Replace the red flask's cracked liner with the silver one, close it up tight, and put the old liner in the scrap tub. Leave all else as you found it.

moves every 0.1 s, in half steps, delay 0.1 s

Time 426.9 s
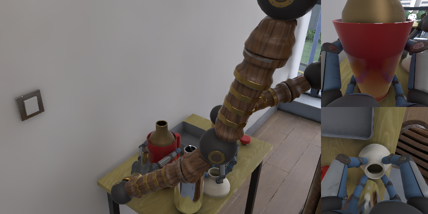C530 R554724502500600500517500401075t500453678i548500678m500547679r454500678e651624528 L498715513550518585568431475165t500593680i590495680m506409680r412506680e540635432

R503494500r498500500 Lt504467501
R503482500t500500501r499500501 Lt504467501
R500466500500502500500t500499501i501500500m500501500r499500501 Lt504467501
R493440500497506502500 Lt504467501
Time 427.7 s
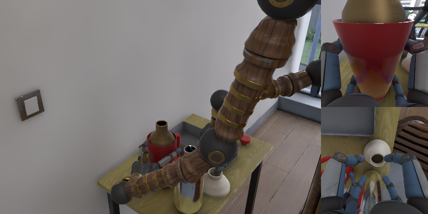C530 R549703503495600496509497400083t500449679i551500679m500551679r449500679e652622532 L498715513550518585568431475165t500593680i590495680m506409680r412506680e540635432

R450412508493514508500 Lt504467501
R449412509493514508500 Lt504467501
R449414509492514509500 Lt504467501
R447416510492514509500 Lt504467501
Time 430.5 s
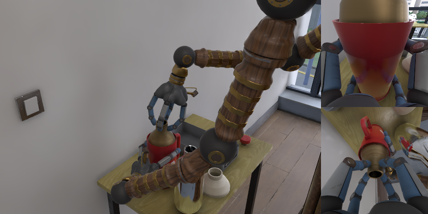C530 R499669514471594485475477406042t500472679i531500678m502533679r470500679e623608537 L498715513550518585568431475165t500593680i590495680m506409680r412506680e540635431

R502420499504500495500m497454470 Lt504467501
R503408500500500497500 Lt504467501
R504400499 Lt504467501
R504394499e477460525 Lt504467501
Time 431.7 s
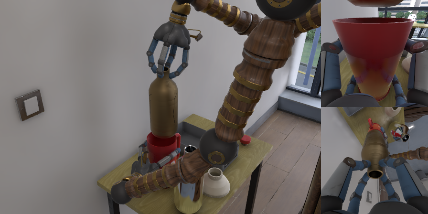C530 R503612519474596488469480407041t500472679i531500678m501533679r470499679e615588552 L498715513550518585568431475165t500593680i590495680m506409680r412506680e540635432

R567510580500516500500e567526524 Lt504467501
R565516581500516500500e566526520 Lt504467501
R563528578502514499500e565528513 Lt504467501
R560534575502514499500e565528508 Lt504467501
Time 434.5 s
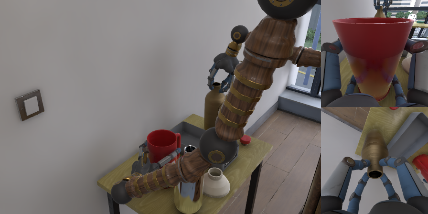C530 R568674607472596505419480444047t500469679i534500678m501536679r467499679e673617543 L498715513550518585568431475165t500593680i590495680m506409680r412506680e539635432

Rt500486500i513500500m499512500r488501500 Lt504467501
Rt500484500i520500500m499515500r484501500 Lt504467501
R499498498t500486500i521500500m499513500r486500500 Lt504467501
R498498497i509500500m500506500 Lt504467501
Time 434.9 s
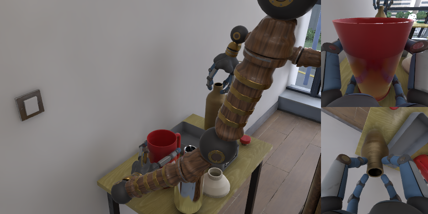C530 R568675608472596505419480444075t500453679i549500678m500548679r454500679e672617544 L498715513550518585568431475165t500593680i590495680m506409680r412506680e540635432

Rt500497500i500500501r496500500 Lt504467501
Ri496500500 Lt504467501
Lt504467501
Ri498500500 Lt504467501
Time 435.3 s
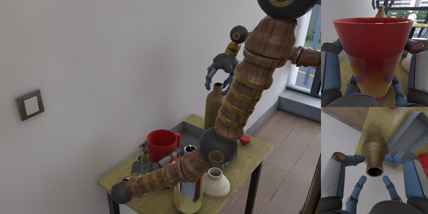C530 R568675607472596505419480444084t500448679i553500679m500552679r448500679e672617544 L498715513550518585568431475165t500593680i590495680m506409680r412506680e540635432

Lt504467501
Lt504467501
R502488499 Lt504467501
R502472499 Lt504467501
R501452494500498500500 Lt504467501
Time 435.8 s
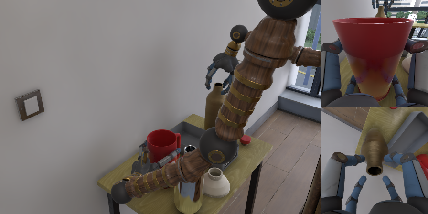C530 R568672607472596506419480444084t500448679i552500679m500552679r448500679e673616544 L498715513550518585568431475165t500593680i590495680m506409680r412506680e540635432

R499434488500496500500 Lt504467501
R490438465500490500500 Lt504467501
R479458430498482501500 Lt504467501
R471478406500478503500 Lt504467501
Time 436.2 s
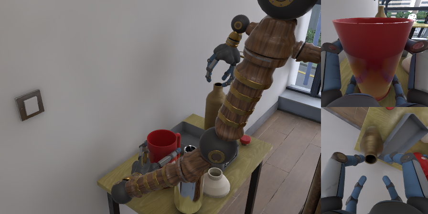C530 R565660599471596503424479438084t500448679i552500679m500552679r448500679e673616545 L498715513550518585568431475165t500593680i590495680m506409680r412506680e540635432

R466492397500478503500 Lt504467501
R467500394498480501500e491516479 Lt504467501
R467500394498480501500 Lt504467501
R466500397498480501500 Lt504467501
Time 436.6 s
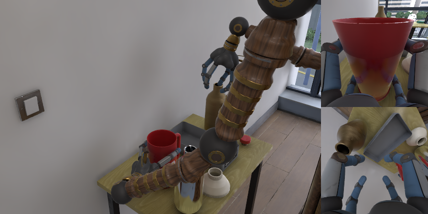C530 R558659576470595499435479427084t500448679i552500679m500552679r448500679e672620538 L498715513550518585568431475165t500593680i590495680m506409680r412506680e540635432

R467502394498478501500 Lt504467501
R468502396498480501500 Lt504467501
R468500396498480501500 Lt504467501
R467500394498480501500 Lt504467501
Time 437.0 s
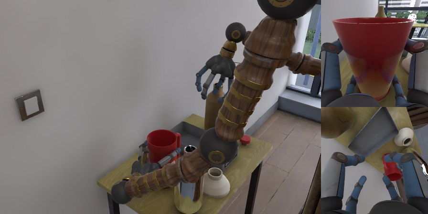C530 R550659553470595494448478418084t500448679i552500679m500552679r448500679e668624532 L498715513550518585568431475165t500593680i590495680m506409680r412506680e540635432

R468502396498480504500 Lt504467501
R468502396498480504500 Lt504467501
R468500396498480501500 Lt504467501
R466500397498480501500 Lt504467501
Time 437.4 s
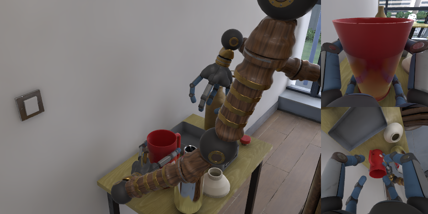C530 R542660529470595488461477411084t500448679i552500679m500552679r448500679e662626528 L498715513550518585568431475165t500593680i590495680m506409680r412506680e540635432

R468500399500480503500 Lt504467501
R469500398500480503500 Lt504467501
R468498396498480504500e461492502 Lt504467501
R468500396498480504500e457490503 Lt504467501
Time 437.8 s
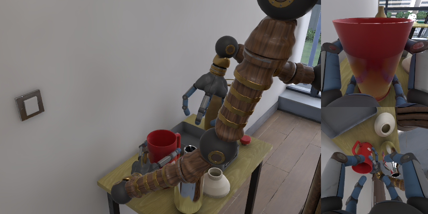C530 R534660506471594483476476406084t500448679i552500679m500552679r448500679e654625527 L498715513550518585568431475165t500593680i590495680m506409680r412506680e540635432

R469500398498480501500e452492497 Lt504467501
R470498399498480501500e450492493 Lt504467501
R470498402498480504500e451490495 Lt504467501
R476500420498484504500 Lt504467501
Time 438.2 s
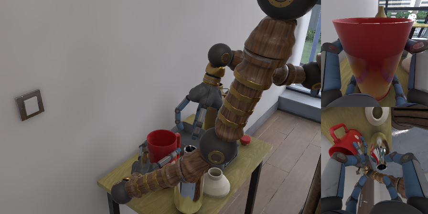C530 R527660483473594479491475403084t500448679i552500679m500552679r448500679e642623526 L498715513550518585568431475165t500593680i590495680m506409680r412506680e540635432

R484498447500490503500 Lt504467501
R492498473500494503500 Lt504467501
R500498490498498501500 Lt504467501
Lt504467501
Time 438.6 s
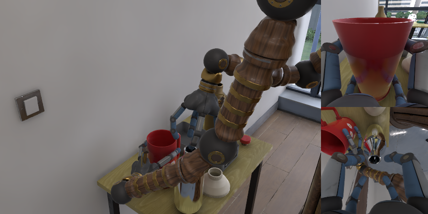C530 R524660475473594477497476403084t500448679i552500679m500552679r448500679e638622526 L498715513550518585568431475165t500593680i590495680m506409680r412506680e540635432

Lt504467501
R503500500 Lt504467501
Lt504467501
Lt504467501
R506500501 Lt504467501
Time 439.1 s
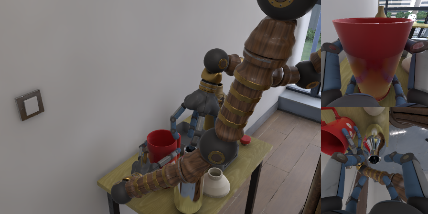C530 R524660475473593477496475403084t500448679i552500679m500552679r448500679e638622525 L498715513550518585568431475165t500593680i590495680m506409680r412506680e540635432

Lt504467501
Lt504467501
Lt504467501
Lt504467501
R502500499 Lt504467501
R502508499 Lt504467501
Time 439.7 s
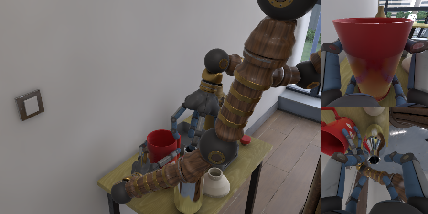C530 R525660475473593477496475403084t500448679i552500679m500552679r448500679e638622525 L498715513550518585568431475165t500593680i590495680m506409680r412506680e540635432

R503518500 Lt504467501
R503530500 Lt504467501
R503540500 Lt504467501
R506544501 Lt504467501
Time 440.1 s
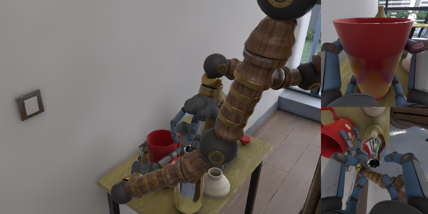C530 R525667476473594477496475403084t500448679i552500679m500552679r448500679e640624523 L498715513550518585568431475165t500593680i590495680m506409680r412506680e540635432

R504540499t500503500i497500500m500497500r503500500 Lt504467501
R503530500t500509500i491500500m500491500r509500500 Lt504467501
R503520500t500512500i488500500m500488500r512500500 Lt504467501
R503510500t500512500i488500500m500488500r512500500 Lt504467501
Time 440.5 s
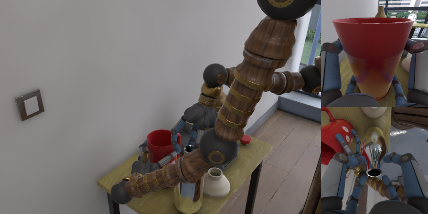C530 R525674476473593477496475403068t500457679i544500679m500545679r455500679e642625521 L498715513550518585568431475165t500593680i590495680m506409680r412506680e540635432

Rt500512500i488500500m500488500r512500500 Lt504467501
Rt500512500i488500500m500488500r512500500 Lt504467501
Rt500512500i487500500m500488500r513500500 Lt504467501
R503498498t500501500i487500500m500495500r506500500 Lt504467501
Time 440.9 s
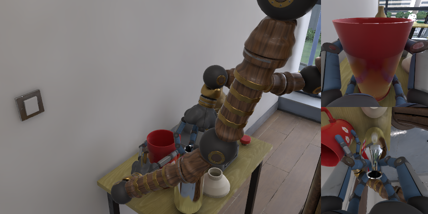C530 R525675476473593477496475403045t500469680i532500680m500534680r467500680e643625521 L498715513550518585568431475165t500593680i590495680m506409680r412506680e540635432

Rt500508496i489500494m500487494r512500494 Lt504467501
Rt500520488i472500482m500470482r530500482 Lt504467501
R502498499500502500500t500531480i459500469m501457470r545500469 Lt504467501
R502482499502502499500t500532480i456500469m500456469r545500469 Lt504467501
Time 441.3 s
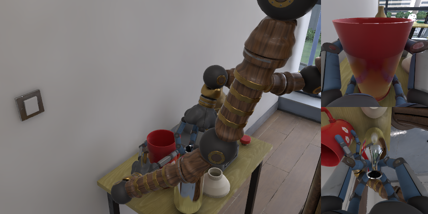C530 R525675476473594477496475403042t500470678i530500679m500532679r468500679e642625521 L498715513550518585568431475165t500593680i590495680m506409680r412506680e540635432

R500464497505500496500i457500470 Lt504467501
R502450499507500492500m499458472r543501471 Lt504467501
R503436500507500492500 Lt504467501
R501422502504502495500 Lt504467501
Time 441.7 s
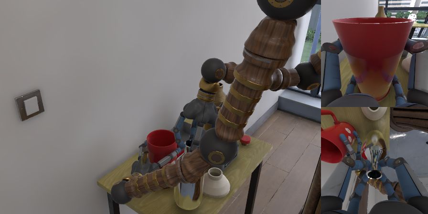C530 R525665476478596482494480402041t500470678i530500679m500531678r469500678e636621525 L498715513550518585568431475165t500593680i590495680m506409680r412506680e540635432

R500410507502506499500 Lt504467501
R501402512500506500500 Lt504467501
R502396516498506501500 Lt504467501
R499394521500508500500 Lt504467501
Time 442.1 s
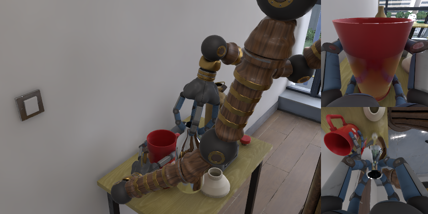C530 R525644479477596483490480403041t500470678i530500679m500531678r469500678e629616530 L498715513550518585568431475165t500593680i590495680m506409680r412506680e540635432

R494396525500508500500 Lt504467501
R488398530499508498500e454450535 Lt504467501
R478404537499508498500e453438544 Lt504467501
R466418551500508500500e457418566 Lt504467501
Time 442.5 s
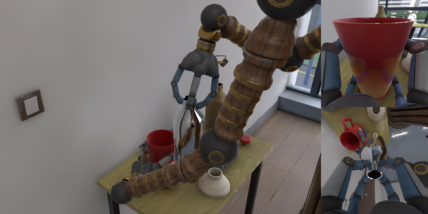C530 R521622486477596484483480403041t500470678i530500679m500531678r469500678e619605537 L498715513550518585568431475165t500593680i590495680m506409680r412506680e540635432

R455434563500508500500e466398584 Lt504467501
R448454573500508500500e475398580 Lt504467501
R441474578498508501500e482424552 Lt504467501
R440488579498506501500e484454525 Lt504467501
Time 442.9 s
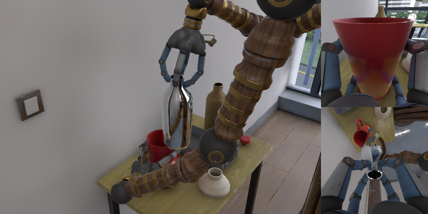C530 R509613501476596486477480405041t500470678i530500679m500531678r469500678e612585552 L498715513550518585568431475165t500593680i590495680m506409680r412506680e540635432

R445492573500506503500e483468511 Lt504467501
R461496550501506502500 Lt504467501
R479498531501504502500 Lt504467501
R493498513 Lt504467501
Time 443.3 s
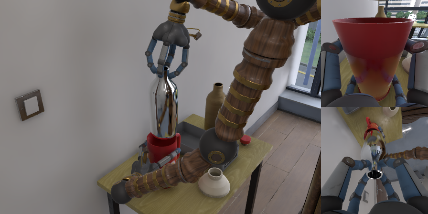C530 R499612513476596486473480406041t500470678i530500679m500531678r469500678e609580554 L498715513550518585568431475165t500593680i590495680m506409680r412506680e540635431

Lt504467501
R504496499 Lt504467501
Lt504467501
R503500500 Lt504467501
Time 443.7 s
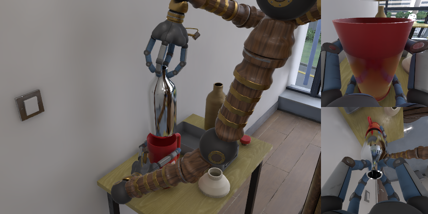C530 R499612514475596487473480406041t500470678i530500679m500531678r469500678e609580554 L498715513550518585568431475165t500593680i590495680m506409680r412506680e540635431

R503510500500500503500 Lt504467501
R504524502 Lt504467501
R506538501500500503500i457499470 Lt504467501
R506548501 Lt504467501
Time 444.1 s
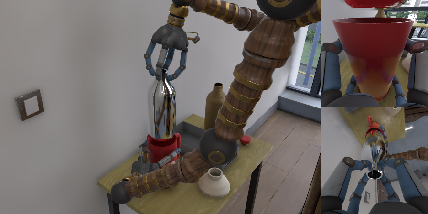C530 R499618514474596486474479406041t500470678i530500679m500531678r469500678e612583553 L498715513550518585568431475165t500593680i590495680m506409680r412506680e540635431

R504560499 Lt504467501
R503570500 Lt504467501
R504584499 Lt504467501
R504596499e519536483 Lt504467501
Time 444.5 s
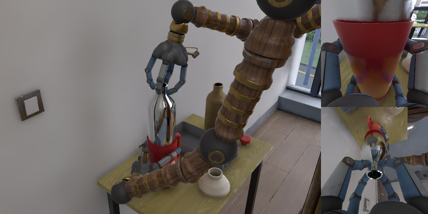C530 R499635514474596486474479406041t500470678i530500679m500531678r469500678e616591550 L498715513550518585568431475165t500593680i590495680m506409680r412506680e540635431

R503602498e518534481 Lt504467501
R503600500e516534478 Lt504467501
R504596499e513532477 Lt504467501
R504588499e509528478 Lt504467501
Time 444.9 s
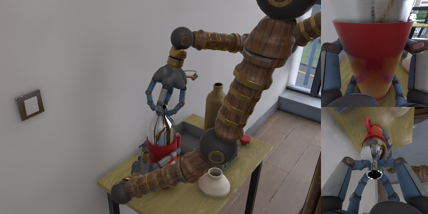C530 R499658514474596486474479406041t500470678i530500679m500531678r469500678e619599545 L498715513550518585568431475165t500593680i590495680m506409680r412506680e540635431

R503572500e505522481 Lt504467501
R504556499t500523488i468499481m499469483r532501482e503514485 Lt504467501
R504532499t500507497i490500496m500490496r510500496 Lt504467501
R503512500t500499500i501500500m500501500r499500500 Lt504467501
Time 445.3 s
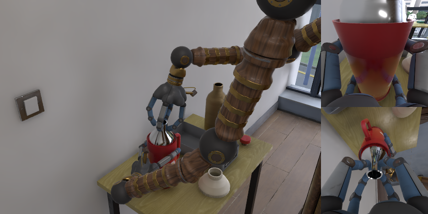C530 R499672514474595486474479406042t500470679i531500679m500532678r468500679e620603541 L498715513550518585568431475165t500593680i590495680m506409680r412506680e540635432

Rt500499500i501500500 Lt504467501
Rt500498500i501500500m500501500r499500500 Lt504467501
Rt500498499i501500499m500501499r499500499 Lt504467501
Rt500494499i506500499m500505499r495500499 Lt504467501
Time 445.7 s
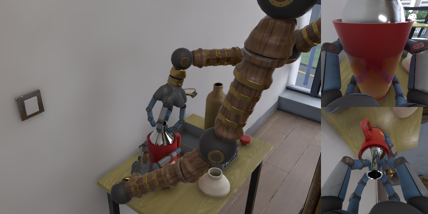C530 R499672514474595486474479406048t500467679i533500679m500534679r466500679e620603541 L498715513550518585568431475165t500593680i590495680m506409680r412506680e540635432

Rt500489500i514500500m500513500r488500500 Lt504467501
Rt500485501i518500500m500517501r484500501 Lt504467501
R503498498t500487501r487500501 Lt504467501
Ri507500500 Lt504467501
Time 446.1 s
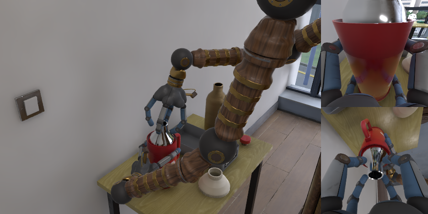C530 R499672514474595486474479406078t500451679i550500679m500550679r451500679e620603541 L498715513550518585568431475165t500593680i590495680m506409680r412506680e540635432

Lt504467501
R502490499 Lt504467501
R502476499 Lt504467501
R504456499500498500500t500501500i499500501m500499500r501500500 Lt504467501
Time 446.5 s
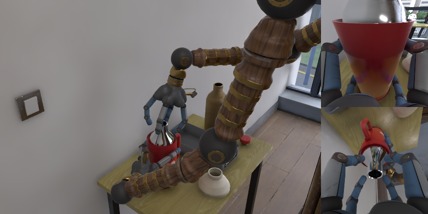C530 R499670514473595486474479406084t500448679i552500679m500552679r449500679e620602542 L498715513550518585568431475165t500593680i590495680m506409680r412506680e540635432

R508438497502494499500i499500501 Lt504467501
R517440492503484498500i499500500 Lt504467501
R535464483506474498500 Lt504467501
R552492473508468497500 Lt504467501
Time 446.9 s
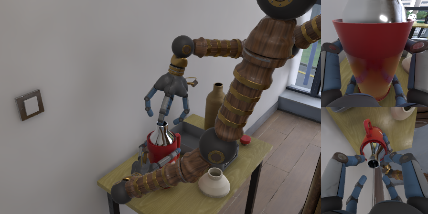C530 R503659512476596486485482403082t500449679i550500679m500551679r449500679e621600545 L498715513550518585568431475165t500593680i590495680m506409680r412506680e540635432

R563510467508464494500 Lt504467501
R567526469508464494500e524504512 Lt504467501
R568542473508464494500 Lt504467501
R565556480508464494500 Lt504467501
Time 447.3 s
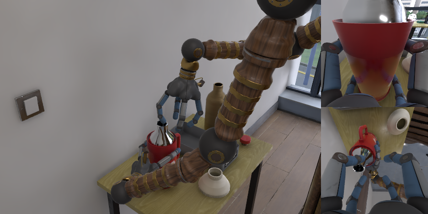C530 R517665506483598487512489401082t500449679i551500679m500551679r450500679e628601548 L498715513550518585568431475165t500593680i590495680m506409680r412506680e540635432

R562566485508464494500 Lt504467501
R560572489508464494500 Lt504467501
R560576492508464494500 Lt504467501
R559578495509464495500 Lt504467501
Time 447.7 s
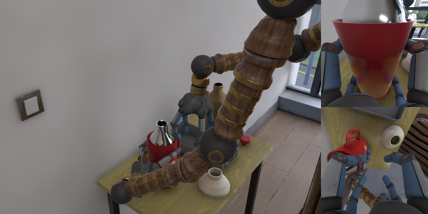C530 R530681504490599490539494408082t500449679i551500679m500551679r450500679e634605548 L498715513550518585568431475165t500593680i590495680m506409680r412506680e539635432

R558578493509464495500 Lt504467501
R558576493508464494500e514504505 Lt504467501
R558576493508466494500e511502504 Lt504467501
R558578496509466495500e511504501 Lt504467501
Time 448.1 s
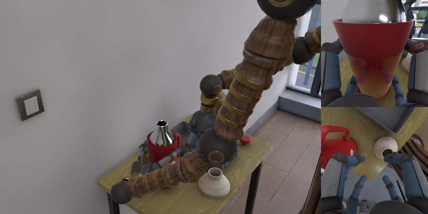C530 R543699503496600494563498422082t500449679i551500679m500551679r450500679e638607548 L498715513550518585568431475165t500593680i590495680m506409680r412506680e540635432

R556576494509466495500 Lt504467501
R549564495508470497500 Lt504467501
R536546498506478498500 Lt504467501
R523526497503488498500 Lt504467501
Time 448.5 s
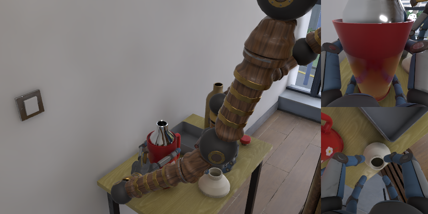C530 R553714502499600500579500438082t500449679i551500679m500551679r450500679e640608548 L498715513550518585568431475165t500593680i590495680m506409680r412506680e540635432

R510510497 Lt504467501
R502500499500498500500 Lt504467501
Lt504467501
R503498500 Lt504467501
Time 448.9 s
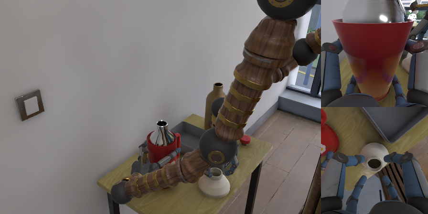C530 R554715502500600500580500440082t500449679i551500679m500551679r450500679e640608548 L498715513550518585568431475165t500593680i590495680m506409680r412506680e540635432

R503502500 Lt504467501
R502510499 Lt504467501
R502520499 Lt504467501
R502532499 Lt504467501
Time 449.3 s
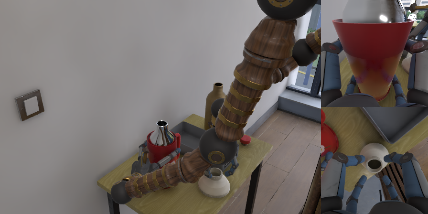C530 R554718502500600500580500440082t500449679i551500679m500551679r450500679e640608547 L498715513550518585568431475165t500593680i590495680m506409680r412506680e540635432

R502534499t500506500i495500500m500495500r506500500 Lt504467501
R503526500t500512500i489500500m500489500r512500500 Lt504467501
R503514500t500513500i488500500m500487500r513500500 Lt504467501
R502504499t500513500i487500500m500487500r513500500 Lt504467501
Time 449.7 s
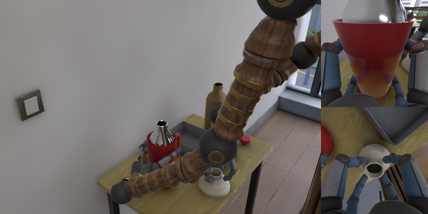C530 R554724502500600500580500440062t500460679i542500679m500542679r459500679e639610544 L498715513550518585568431475165t500593680i590495680m506409680r412506680e540635432

R503500500i487500500m500487500r512500500 Lt504467501
Rt500502499i498500499m500498499r503500499 Lt504467501
R503492500t500512494i483500492m500482491r518500491 Lt504467501
R502478499t500524487i467500481m500466481r534500480 Lt504467501
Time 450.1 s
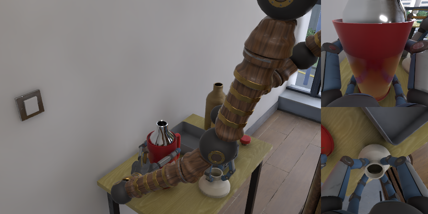C530 R554723502500600500580500440054t500464679i538500679m500538679r464500680e639610545 L498715513550518585568431475165t500593680i590495680m506409680r412506680e540635432

R496452501t500533481i455500471m500454471r545500470 Lt504467501
R485424504 Lt504467501
R474404505m499455472 Lt504467501
R466398506r544499472 Lt504467501
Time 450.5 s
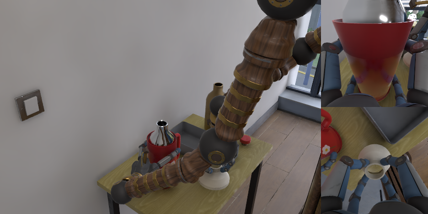C530 R551708503500600500580501440052t500466678i537500679m501537679r465500678e638605550 L498715513550518585568431475165t500593680i590495680m506409680r412506680e540635432

R462398509 Lt504467501
R460398511 Lt504467501
R459398509 Lt504467501
R459400509 Lt504467501
